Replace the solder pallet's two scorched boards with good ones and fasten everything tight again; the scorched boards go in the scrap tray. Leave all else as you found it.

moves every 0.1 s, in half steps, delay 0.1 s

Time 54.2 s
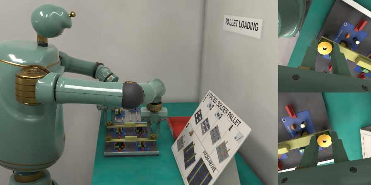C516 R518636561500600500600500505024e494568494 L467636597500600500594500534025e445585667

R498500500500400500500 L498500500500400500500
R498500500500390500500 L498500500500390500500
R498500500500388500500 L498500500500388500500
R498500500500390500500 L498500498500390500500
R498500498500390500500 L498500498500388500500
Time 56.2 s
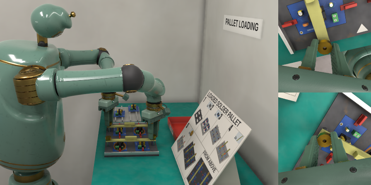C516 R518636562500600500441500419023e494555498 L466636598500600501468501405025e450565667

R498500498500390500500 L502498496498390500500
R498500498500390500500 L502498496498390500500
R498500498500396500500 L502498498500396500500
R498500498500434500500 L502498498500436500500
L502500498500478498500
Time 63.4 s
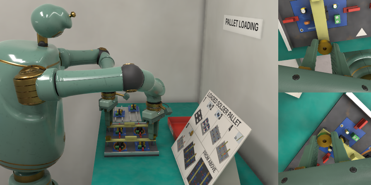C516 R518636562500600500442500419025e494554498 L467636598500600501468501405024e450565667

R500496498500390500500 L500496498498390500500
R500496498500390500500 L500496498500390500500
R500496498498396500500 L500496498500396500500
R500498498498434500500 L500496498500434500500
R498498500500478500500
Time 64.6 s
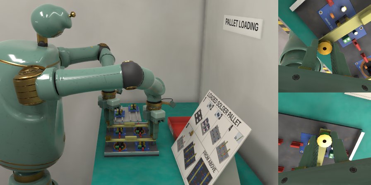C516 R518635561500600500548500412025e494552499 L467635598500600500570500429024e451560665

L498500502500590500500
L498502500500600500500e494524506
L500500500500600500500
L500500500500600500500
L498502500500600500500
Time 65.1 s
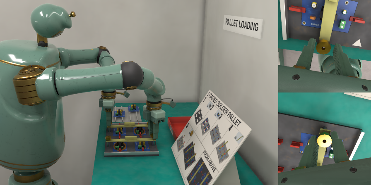C516 R518635561500600500548500412025e494552499 L467635597500600500492500400034e450564666

L498502500500602500500
L498500500500600500500
L498500500500600500500
L498500500500594498500
L500500500500560498500
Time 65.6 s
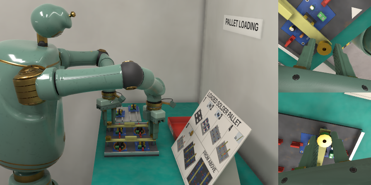C516 R518635561500600500548500412025e494552499 L467636598500600500414500448034e449568667

hold
hold
hold
L498500498500478500466
L498498498500454500500
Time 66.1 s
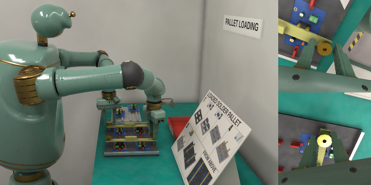C516 R518635561500600500548500412025e494552499 L467636598500600500404500473034e449569667

L500498500500430500500
L500498500500410500500
L498498500500400500500
L498496500500398500500
L498496498498398502500
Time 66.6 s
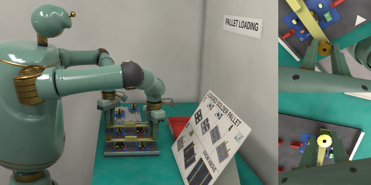C516 R518635561500600500548500412025e494552499 L467636598501600500435501424024e450566667

L498496498498400502500e502490498
L496498498500398500500
L496496498500398500500
L496496498498400502500
L496496498498406502500
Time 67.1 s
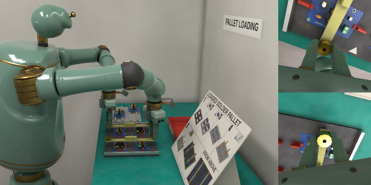C516 R518635561500600500548500412025e494552499 L467635598501600501534500406024e451562666

L496496496500442500500
L498498496500480500500
hold
hold
R500486498 L498486496
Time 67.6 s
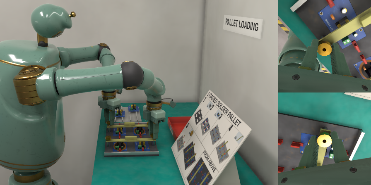C516 R518635562500600500548500412025e494552499 L467635598500600501572500431024e451559666

R500474500 L498476494
R498474510 L498474484
R496484524 L500484474
R497502546 L503502456
R497520560 L503520444
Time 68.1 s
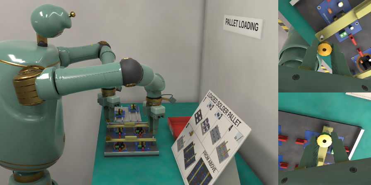C516 R518631564500600500548500412025e493550501 L467631595500600500572500430024e453556663

R495538552 L501538450
R495548536 L501548466e522544470
R498546518 L500544482
R500536506 L498534494
R500522500 L498522500
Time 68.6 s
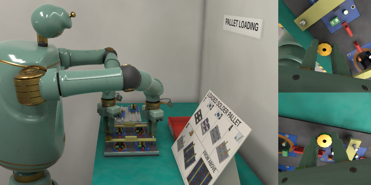C516 R517640575499600500548500412025e492559513 L467640584500600500572501430024e461564653

R498512498 L498514500
hold
R500502500500500500514 L500502500500500500515
R500500500500500500511 L500500500500500500512
hold
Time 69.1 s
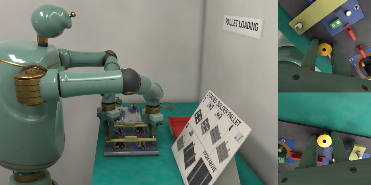C516 R517644575500600500548500412034e491561513 L467644584500600500572500430026e461567653

hold
hold
hold
R498486500500520500500 L500486500500520500500
R498470500500544500500 L500470500500544500500
R500448500500572498500 L498448500500572500500
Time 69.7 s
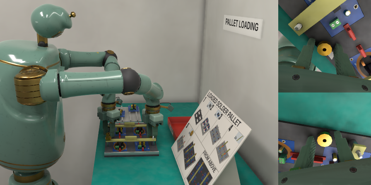C516 R517644575500600500547500411036e491561513 L467644584500600500570500429036e461566653

R498434498500596500500 L498434500500594500500
R494440494500606500500 L504442504500608498500e492482512
R488458488500610500500 L512460508500614500500e490502516
R480480476500610500500 L522482516500614500500e486516520
R473494466500612500505 L534494527500614500504e482524524
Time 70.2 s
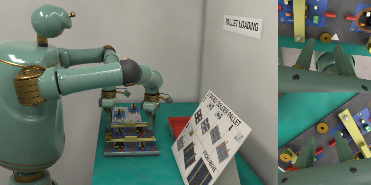C516 R516630574500600500459500409036e492552509 L469630585500600500487500401036e459561656

R461500453500612500500 L545498535502616498500e480530524
R453500445500612500500 L555500541502614498500e482532520
R447498445500612500500 L563500541502614498500
R441500447500612502500 L567500539500616500500
R439498455500612502500 L569500533500614500500
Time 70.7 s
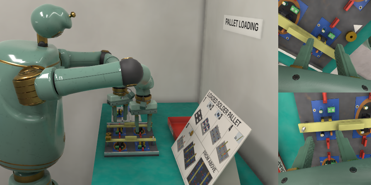C516 R505629562501600500401501489041e494549495 L482629594500600500407500464040e455569662

R439500463500612500503 L570500527500614498500
R438500475500610500500 L568500519500614496500
R438500487500610500497 L568500513500614496504
R438500497500612502500 L568498507502614498500
R436500505500612502500 L564498503502614498500
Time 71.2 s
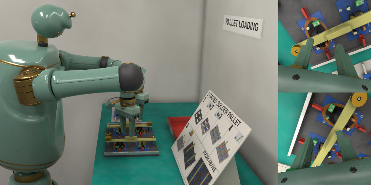C516 R489629553501600500441500580041e494551485 L500629601499600499424500565044e456576659

R438500513500610500500 L554500499500614498500e517534462
R442500517500612500500 L544500497500616498500
R452500517500612500500 L530500496500614496500
R462500515500612500504 L520498496500616496503
R474500512502612500500 L508498498500616498500
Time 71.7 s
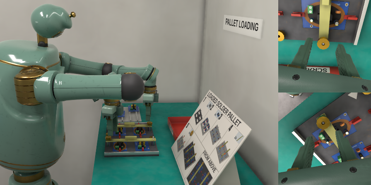C516 R474629556501600500540500592041e495560489 L514629601499600500521500598044e460583649

R484500508502606500500 L502498498500610498495
R492500502500586502500 L500500498500590500500
R496500500500560502500 L500500500500564500500
R500498500500532500500 L498498500500534500500
L498498498
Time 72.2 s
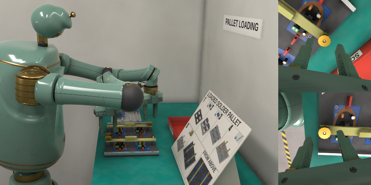C516 R470629558500600500595500530045e494569490 L515629601500600500589500545042e460588646

R498498500500502500503
hold
R500500500500500500494
hold
hold
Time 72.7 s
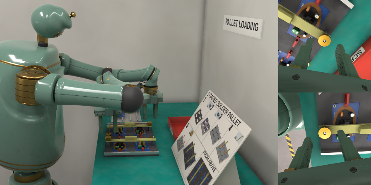C516 R470629558500600500597500525046e494570490 L515629601500600500591500541042e460589646

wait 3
L498498500
hold
hold
R498510498 L498510500
R498522498 L498520500
R498528498 L500526498
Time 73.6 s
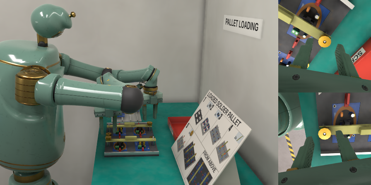C516 R470631558500600500597500525042e494570490 L515631601500600500591500541042e460589646

R498528500 L500528498
R498522500 L498522500
R500514500 L498514500
hold
R498502500
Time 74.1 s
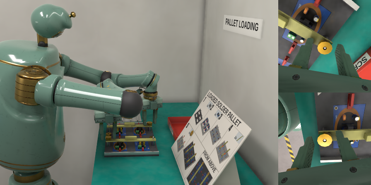C516 R470637558500600500597500525042e494574490 L515636601500600500591500541042e458593645

R498500500
R498500500500500500460 L500500500500500498460
R500498500500500500460 L500500500500500498460
R500498500500500500473 L498498500500500500460
L498498500500500500490
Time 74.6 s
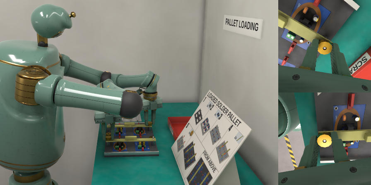C516 R470637558500600500597500525025e494574490 L515637601501600500591500541023e458594645

L498498500500500500490
L498498500500500500490
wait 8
R500498500500454500500 L498498500500456500500
R500498500500406500500 L498498500500412500500e502490504
R498498500500390498500 L498498500500394500500
R500498500500388498500 L498498500500390500500
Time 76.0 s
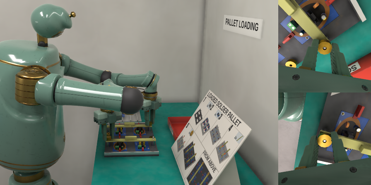C516 R470637558499600500577500564024e494571491 L515636601501600500567499575023e458592646

R500498500500390498500 L498498500500392500500
R500498500500390498500 L498498500500392500500
R498498500500390498500 L498498500498392500500
R498498498500388500500 L498498500498392500500
R498498498500388500500 L498498498498394500500
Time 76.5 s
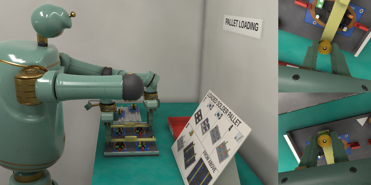C516 R470637558500600500483500599024e495561494 L515636601501600500471500596023e459587648

R498498498500390500500e498460512 L498498498498394500500
R498498498500388500500 L498498498498390500500
R500498498500388498500 L498498498498390500500
R500498498500390498500 L498498498498394500500
R498498498498388500500 L498498498498392500500
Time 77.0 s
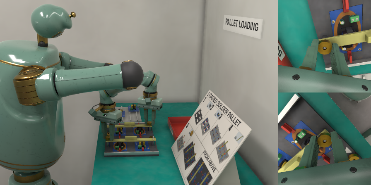C516 R470637558500600501406500535024e494552497 L515636601500600501404500527023e460583649

R498498498498390500500 L498498498498392500500
R498498498498390500500 L498498498498392500500
R498498498500390500500 L500498498498394500500
R498498498500390500500 L500498498498392500500
R498498498500388500500 L500498498500392500500
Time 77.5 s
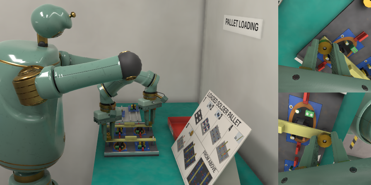C516 R470637558500600500416500446024e492545500 L515636601500600500420500440023e461577650

R498498498498388500500 L500498498500392500500
R498498498498388500500 L500498498500392500500
R498498498500390500500 L500498498500392500500
R498498498500388500500 L500498498500392500500
R500498498498390500500 L500498498500392500500
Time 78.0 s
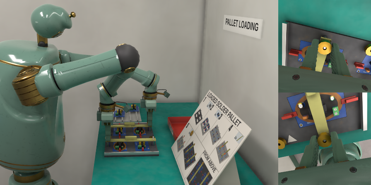C516 R470637558500600500505500400024e491539503 L515636601500600500509500400023e462572650

R500498498498390500500 L500498498498392500500
R500498498498388500500 L500498498498392500500
R498498498498388500500 L500498500500392500500
R498498498500398500500 L500498500500400500500
R498498498500436500500 L500498500500438500500
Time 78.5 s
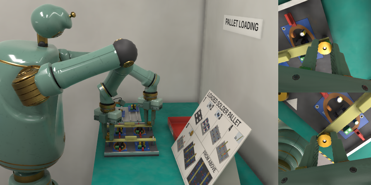C516 R470637558500600500593500463023e489535506 L515636601500600500593500463023e463566650

L500498500500478500500
R498498498500496500500
hold
R498498498498504500514 L500498500500504498515
R498498498500524500511 L500498500500524498511
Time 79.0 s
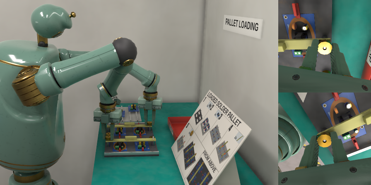C516 R470637558500600500598500481026e488534506 L515636601500600500598500481023e464565650

R500498500500548498500e500498500 L498498500500548500500
R500500500500578500500 L498500500500578500500
R500500500500602500500 L500500500500600500500
R500500500500608500500 L500500500500608500500
R500498500500612500500 L498498500500612500500
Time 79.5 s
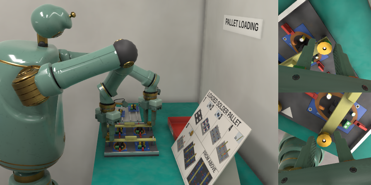C516 R470637558500600500574500433034e489535506 L515636601500600500574500433034e463568650

R498498500502610498500 L498498500500612500500
R498500500502610498500 L500500498502612500500
R498500500500610500500 L500500498502610498500
R500500500500612500500 L498500500500612500500
R500500500502612500500 L498498502500610500500
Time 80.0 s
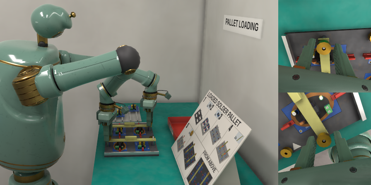C516 R470636558500600500468500405034e491540503 L515636601500600500468500405034e462574650

R498498500502610500500e504514490 L498500500500610500500
R498498500500610500500 L500500498500610500500e496526494
R498500500500610500500 L500500500500610498500
R500500500500612500500 L498500500502610498500
R500500500500612500500 L500498500502612500500
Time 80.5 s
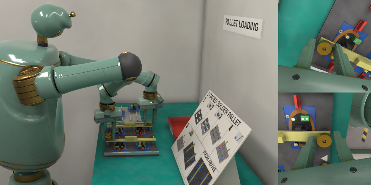C516 R469637558500600500402500480034e493545500 L515636601500600500402500480034e461580650

R498500500500610498500 L500498500500612500500
R498498500500610498500 L498500500500610500500
R498498500500610500500 L498500500500610498500
R500500500502612500500 L498498498500610500500
R500500500502612498500 L500498498502610500500
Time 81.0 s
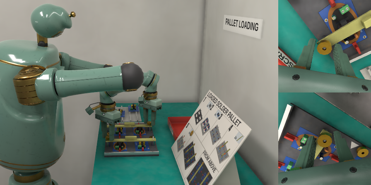C516 R470636558500600500434500575034e494553496 L515636601500600500434500575034e460585649

R500500500500610498500 L500500500500610500500
R498500500500610500500 L498500500500612500500
R498500500500610500500 L498500500500612498500
R498500500500610500500 L500500500500612498500
R500498500500604500500 L500498500500602500500e496522490
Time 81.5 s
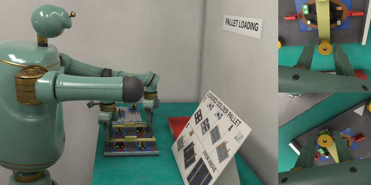C516 R470637558500600500531500595034e495563493 L515636601500600500532500595034e459589647

R500498500500566500500 L498498500500564500500
R500500500500522500500 L498500500500522500500
hold
hold
R498500500500476500466e500486506 L500498498500476500466
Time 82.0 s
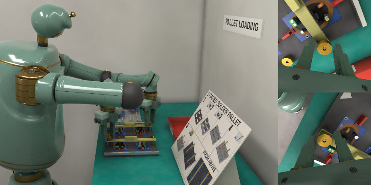C516 R470637558500600500566500575034e494568492 L515636601500600500566500576034e458592646

R498498500500448500500 L500498498500450500500
R498498500500422500500 L500498500500422500500
R498498500500400500500 L500498500500400500500
R498498500500390500500 L500498500500390500500
R498498500500388500500 L500498500500388500500
